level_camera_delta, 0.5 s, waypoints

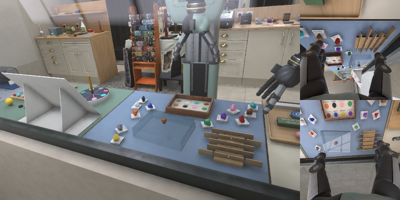R 145 195 692, 0 100 0, 91 0 -41, 126, tips 0 -75 145, 23 74 147, 0 74 147, -23 74 147. L 393 369 634, -44 89 10, -44 -12 -89, 126, tips 0 76 145, 23 -74 147, 0 -74 147, -23 -74 147. Base. Camera 1310, -4 45 89, 100 9 0

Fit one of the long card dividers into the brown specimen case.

R500500500500500500500 L388531511519503479500 B500500500
